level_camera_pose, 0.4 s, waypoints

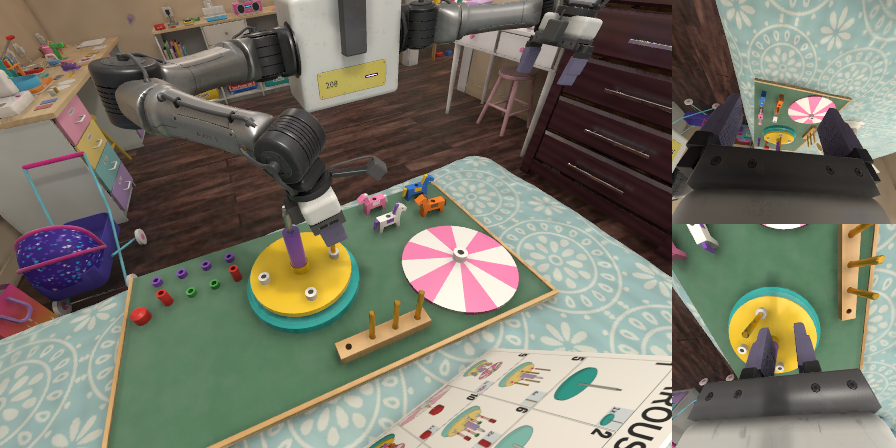R -41 358 369, 21 97 7, 31 1 -95, 26. L 440 252 712, -22 97 -9, 40 0 -92, 94. Base. Camera 542, -6 68 73, 100 9 0
R490589342521597507531501405026 L610563428478597491540500408094 B500500500

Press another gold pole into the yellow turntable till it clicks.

R492598324548587512524500403026
